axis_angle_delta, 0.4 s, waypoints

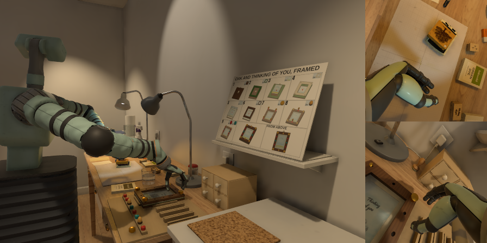R 564 -284 74, 0 0 -100, 99 -10 0, 50, tips 12 8 104, 18 70 105, 3 71 105. L 446 241 112, 90 -15 -42, 33 -41 85, 13, tips 10 -16 105, 17 -43 105, 3 -42 105. Base. Camera 198 -1168 445, 41 91 -9, 91 -41 -1

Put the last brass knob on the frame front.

right position: -6.0 -3.7 -0.1; rotation: 0.01 0.01 1.00 33.4; thumb: -0.1 0.0 0.0; index: 0.0 0.0 0.0; middle: 0.0 0.0 0.0
left position: 0.0 0.0 0.0; rotation: 0.76 -0.65 0.08 0.2; gripper: 1.3; thumb: 0.0 0.0 0.0; index: 0.0 0.1 0.0; middle: 0.0 0.1 0.0
base: 0.0 0.0 0.0
